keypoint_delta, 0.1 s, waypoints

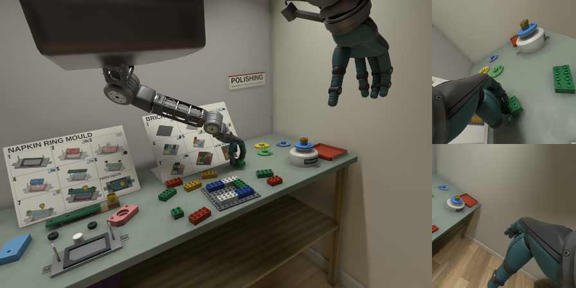R 261 76 452, 0 100 0, 87 0 50, 96, tips 15 -12 123, 21 106 124, 4 106 125, -13 107 122. L 59 395 933, 1 100 0, -73 1 -69, 27, tips 15 -24 124, 24 -66 125, 6 -66 125, -10 -40 64. Base. Camera 430, -3 32 95, 100 9 0

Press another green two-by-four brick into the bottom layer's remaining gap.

R499500501 L500480490510500511489500491t502484496i499508498m500507497r500500498 B501500500
